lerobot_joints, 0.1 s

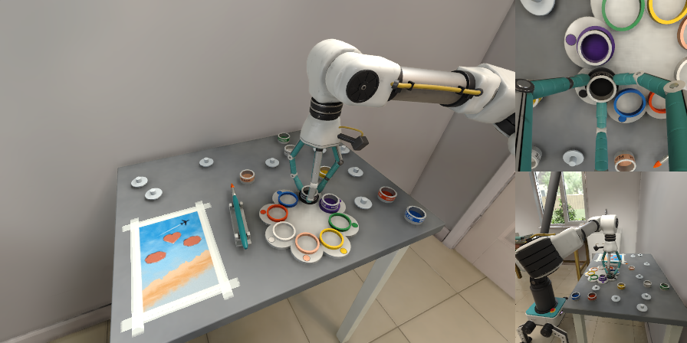R joints 136 43 -87 118 112 -98 -8, 604 -120 30, 0 0 -100, 7 100 0, 35, tips 0 -23 199, 20 13 199, -21 13 199. Torso joints 74. Base. Camera 244 174 441, 72 -31 -62, -39 -92 1
{"j1.pos": 136.1, "j2.pos": 42.6, "j3.pos": -87.1, "j4.pos": 118.4, "j5.pos": 111.7, "j6.pos": -97.7, "j7.pos": -8.2, "grip.pos": 20, "thumb_x.pos": 0.0, "thumb_y.pos": -23.1, "thumb_z.pos": 199.0, "index_x.pos": 20.3, "index_y.pos": 12.6, "index_z.pos": 199.2, "middle_x.pos": -20.8, "middle_y.pos": 12.8, "middle_z.pos": 199.0, "t1.pos": 74.1, "forward.pos": 0.0, "left.pos": 0.0, "turn_left.pos": 0.0}

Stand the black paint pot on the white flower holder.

{"j1.pos": 136.6, "j2.pos": 42.4, "j3.pos": -86.8, "j4.pos": 117.8, "j5.pos": 112.2, "j6.pos": -98.2, "j7.pos": -8.4, "grip.pos": 21, "thumb_x.pos": 0.0, "thumb_y.pos": -24.6, "thumb_z.pos": 198.9, "index_x.pos": 20.9, "index_y.pos": 13.0, "index_z.pos": 199.0, "middle_x.pos": -21.4, "middle_y.pos": 13.1, "middle_z.pos": 198.8, "t1.pos": 74.1, "forward.pos": 0.0, "left.pos": 0.1, "turn_left.pos": 0.0}
